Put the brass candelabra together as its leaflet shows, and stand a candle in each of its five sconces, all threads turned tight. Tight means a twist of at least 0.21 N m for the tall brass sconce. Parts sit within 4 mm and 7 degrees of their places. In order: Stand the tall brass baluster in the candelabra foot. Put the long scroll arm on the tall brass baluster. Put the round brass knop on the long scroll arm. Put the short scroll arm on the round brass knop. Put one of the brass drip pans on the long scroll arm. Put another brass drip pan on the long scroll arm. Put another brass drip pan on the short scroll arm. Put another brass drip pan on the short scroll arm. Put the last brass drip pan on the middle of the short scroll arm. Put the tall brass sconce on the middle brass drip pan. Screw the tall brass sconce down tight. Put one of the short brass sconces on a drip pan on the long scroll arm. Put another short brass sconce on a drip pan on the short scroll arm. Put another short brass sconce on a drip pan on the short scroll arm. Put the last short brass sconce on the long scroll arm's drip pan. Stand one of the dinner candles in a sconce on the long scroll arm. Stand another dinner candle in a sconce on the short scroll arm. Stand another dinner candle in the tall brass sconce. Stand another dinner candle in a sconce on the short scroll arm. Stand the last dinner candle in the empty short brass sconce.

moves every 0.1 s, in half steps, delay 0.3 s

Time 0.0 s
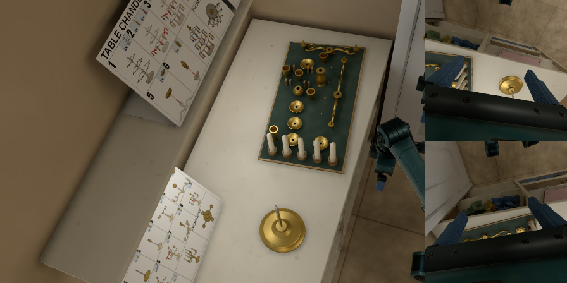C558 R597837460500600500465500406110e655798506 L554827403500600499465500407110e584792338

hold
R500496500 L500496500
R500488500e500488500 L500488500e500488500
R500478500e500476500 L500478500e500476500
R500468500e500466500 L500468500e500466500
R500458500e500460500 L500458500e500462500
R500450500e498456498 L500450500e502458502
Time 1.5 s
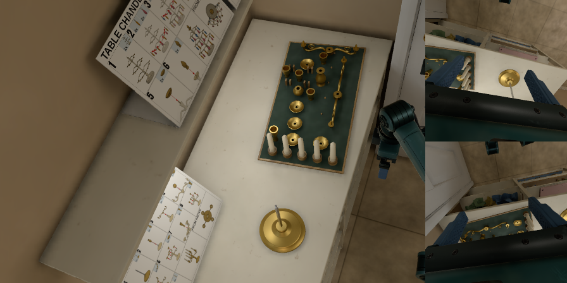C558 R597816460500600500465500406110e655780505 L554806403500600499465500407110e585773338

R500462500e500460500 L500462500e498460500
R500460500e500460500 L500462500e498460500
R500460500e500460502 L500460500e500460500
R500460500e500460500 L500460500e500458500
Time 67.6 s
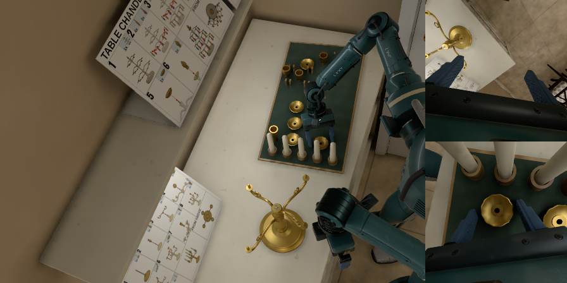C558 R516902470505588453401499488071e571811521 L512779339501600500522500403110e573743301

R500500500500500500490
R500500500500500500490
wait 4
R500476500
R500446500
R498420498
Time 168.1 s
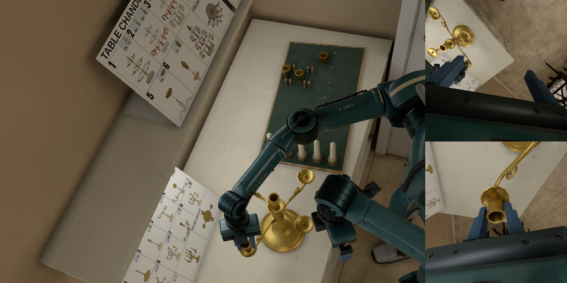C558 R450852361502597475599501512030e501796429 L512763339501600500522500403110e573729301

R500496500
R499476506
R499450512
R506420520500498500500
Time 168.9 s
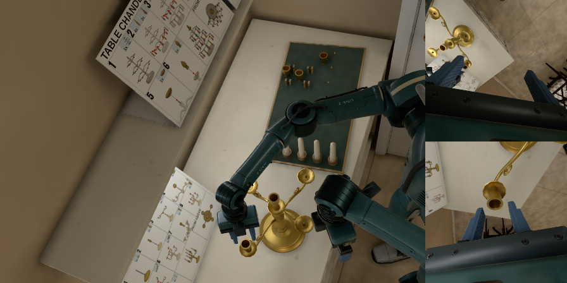C558 R451839364502597475599501513042e500791432 L512763339501600500522500403110e573729301

R554466608500482500500
R555486613500480498500
R554498615498480498500
R552510616500480498500
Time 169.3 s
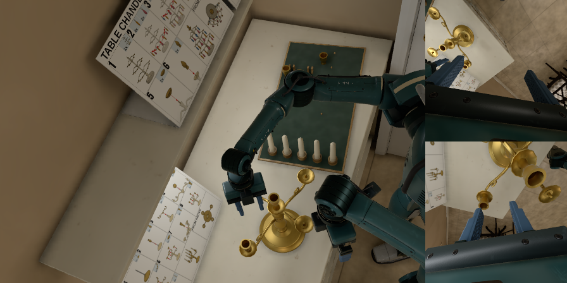C558 R460824382504597475597502524047e500783453 L512763339501600500522500403110e573729301

R552516616500480498500
R550522616501480496500
R546526617501480496500
R542530616500480498500
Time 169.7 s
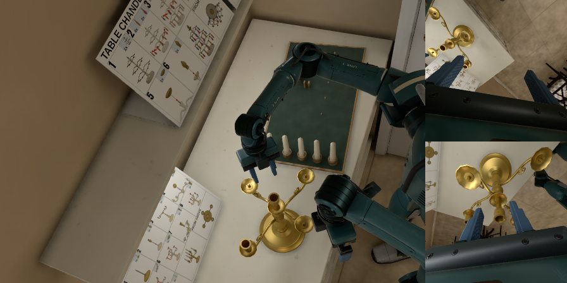C558 R469823404507597476593502536047e508784478 L512763339501600500522500403110e573729301

R539534617500480498500
R537538617500480498500e577512567
R536538615500480500500e579508559
R534538614500480500500
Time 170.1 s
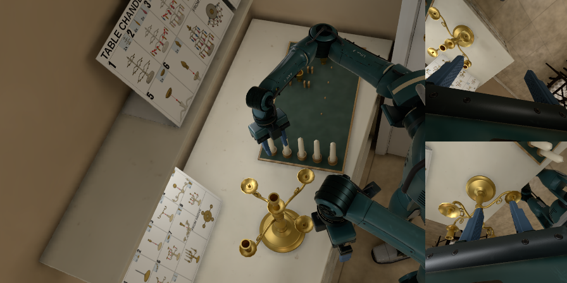C558 R480829433512597478586501551047e521789498 L512763339501600500522500403110e573729301

R531542616502482498500
R529544615502482498500
R526544614500482500500
R524546614500482500500
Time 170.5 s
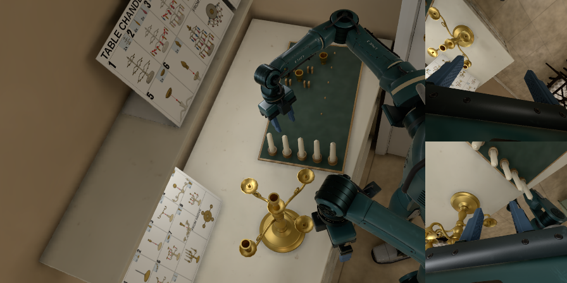C558 R488838459515597480578501563047e539792512 L512763339501600500522500403110e573728301

R524548614502482500500
R520550613502482500500
R517550615500482500500
R515552614500480500500
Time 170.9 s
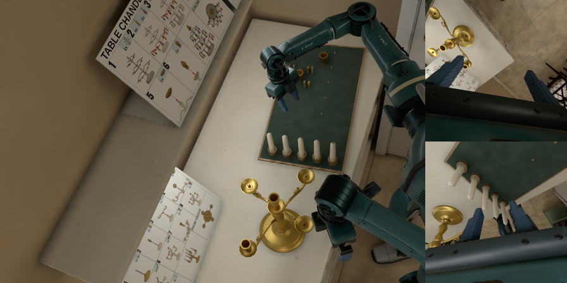C558 R493847481518597482570501572047e553793518 L512763339501600500522500403110e573728301

R514554612502482500500
R512556611502482500500
R510558611500482500500
R506560608500482500500
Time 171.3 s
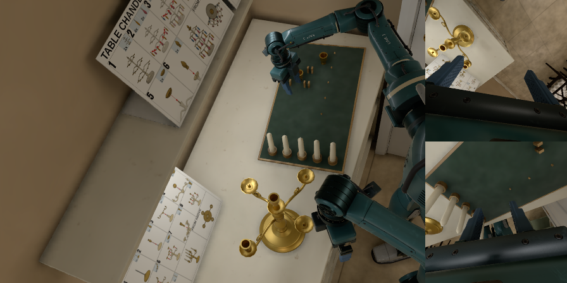C558 R497859509521597485557500582047e560793520 L512763339501600500522500403110e573728301

R505562604502484500500
R502558591502486500500
R502552574502488500500
R501544549502490500500e455522480
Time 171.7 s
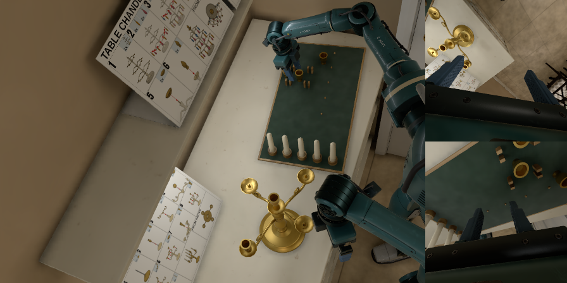C558 R499872534523596488546500589047e556794519 L512763339501600500522500403110e573728301

R498534526e467516482
R496518509502498502500
hold
R498500500
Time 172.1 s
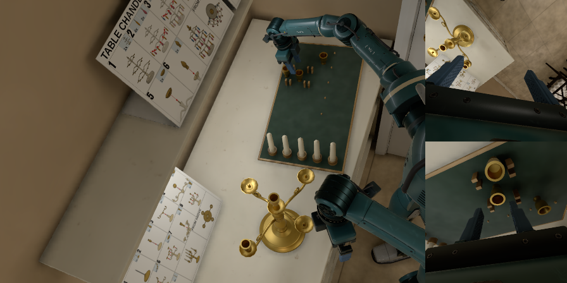C558 R500883548525596490539499592047e545800515 L512763339501600500522499403110e573728301

hold
R500504500
R505520497
R510536494498500500500
R512540494
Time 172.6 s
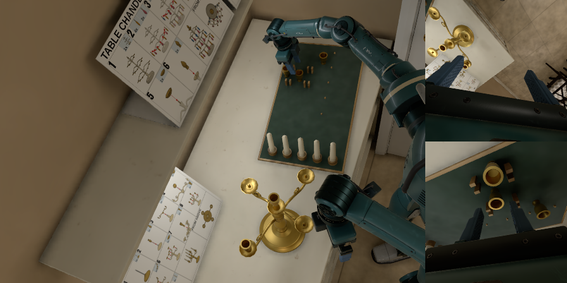C558 R500884549524597491539499592047e543801514 L512763339501600500522500403110e573728301

R509536496
R507528495
R505518497
R504514499
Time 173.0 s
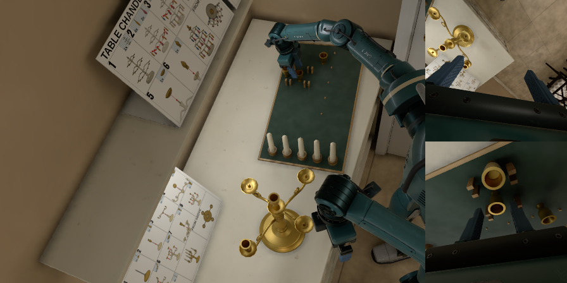C558 R502890548524597490538500592047e542804513 L512763339501600500522500403110e573728301

R502512500
R502506500
hold
hold
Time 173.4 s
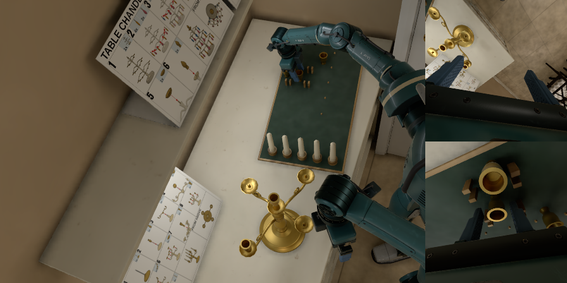C558 R503895547524597490539500592047e541806512 L512763339501600500522500403110e573728301

R500500500500500500460
R500500500500500500460
R500500500500500500460
R500500500500500500465
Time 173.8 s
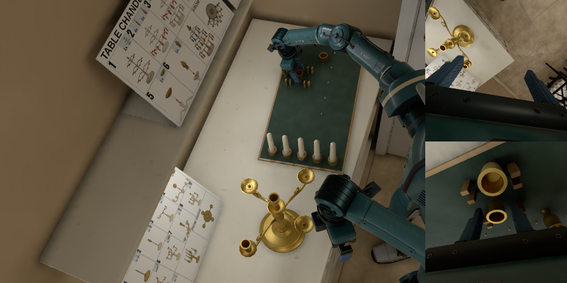C558 R503896547524597490539500592047e541806512 L512763339501600500522500403110e573728301

hold
hold
hold
hold
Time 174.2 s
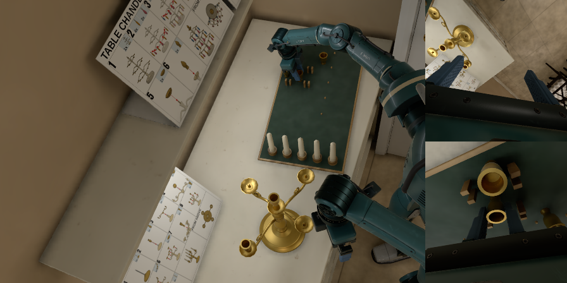C558 R503896547524597490539500592031e541806512 L512763339501600500522500403110e573728301

R499478496500502500500
R499456485500504500500
R499440459500508502500
R498432428500514500500
R496432407500518500500
R493434396498520500500
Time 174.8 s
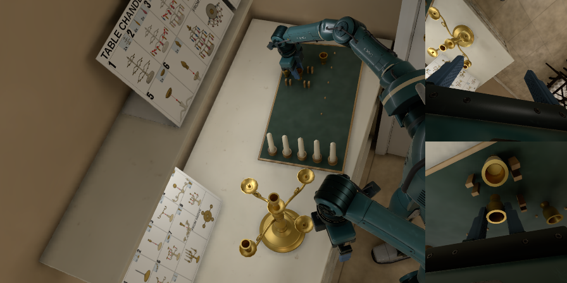C558 R503890545524597490541500591031e545802514 L512763339501600500522499403110e573728301

R490438391498522500500
R485440386498524500500
R483444385498524498500
R480446387498524498500
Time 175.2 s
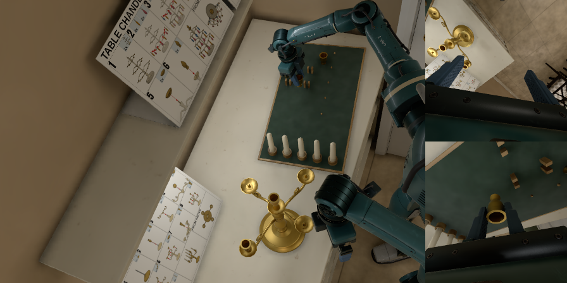C558 R502875524521597487553500585031e558794520 L512763339501600500522499403110e573728301

R474448386498522500500
R472448385498522500500
R470450387498524500500
R466450388498524500500
